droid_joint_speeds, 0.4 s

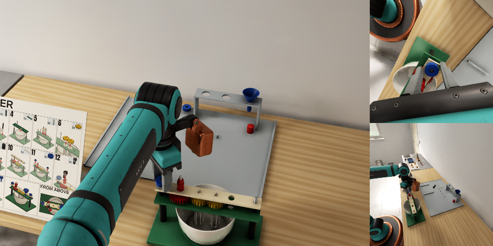R joints -3 -17 110 0 87 44, 481 24 1018, 0 0 -100, 65 76 0, 39. Base. Camera -219 -282 1801, 74 26 -62, 33 -94 0

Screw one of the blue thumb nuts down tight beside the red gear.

[0.00, -0.01, 0.00, 0.01, -0.01, -2.06, 0.65, 0.000, 0.000, 0.000]
